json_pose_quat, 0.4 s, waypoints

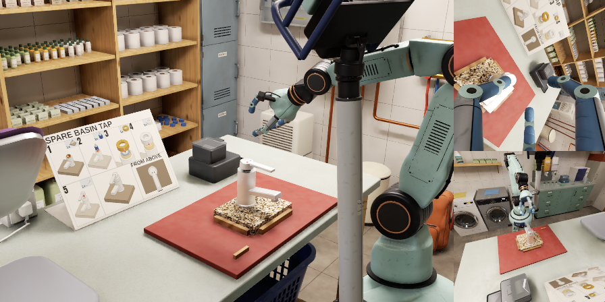R 385 144 330, 72 25 -65, 61 -68 41, 70, tips 0 -43 146, 37 21 146, -37 22 147. Base. Camera -744 886 773, 81 -45 -37, -48 -87 1
{"arm": {"position": [0.385, 0.144, 0.330], "rotation": [0.049, 0.818, 0.396, 0.414], "gripper": 0.070, "thumb": [0.000, -0.043, 0.146], "index": [0.037, 0.021, 0.146], "middle": [-0.037, 0.022, 0.147]}, "base": [0.000, 0.000, 0.000]}

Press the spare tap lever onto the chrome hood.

{"done": true}
